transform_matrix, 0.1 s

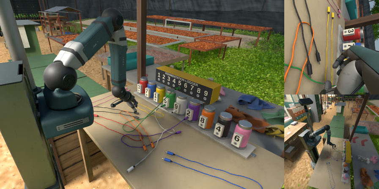R 474 157 941, 43 -30 -85, 53 85 -3, 23, tips 17 21 106, 16 74 108, 6 44 74. Base. Camera 5 -672 1540, 46 76 -46, 85 -52 0
matrix: -0.732 0.527 0.432 0.474 0.438 0.849 -0.295 0.157 -0.522 -0.027 -0.852 0.941; gripper: 0.023; thumb: 0.017 0.021 0.106; index: 0.016 0.074 0.108; middle: 0.006 0.044 0.074
base: 0.000 0.000 0.000

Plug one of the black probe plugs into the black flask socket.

matrix: -0.720 0.549 0.423 0.468 0.481 0.836 -0.266 0.161 -0.500 0.012 -0.866 0.918; index: 0.016 0.074 0.107
